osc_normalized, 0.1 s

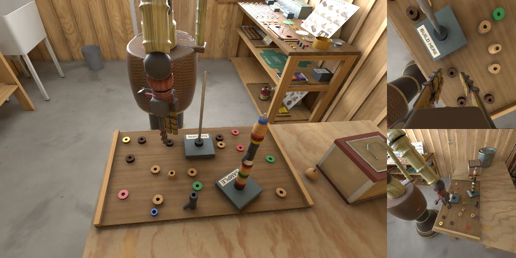R 490 164 63, 1 7 -100, 99 -17 0, 47. Camera 1018 332 622, -72 -10 -69, -18 98 4

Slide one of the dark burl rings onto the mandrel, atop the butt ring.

[-0.002, 0.005, -0.049, -0.003, 0.007, -0.014, 0.29]
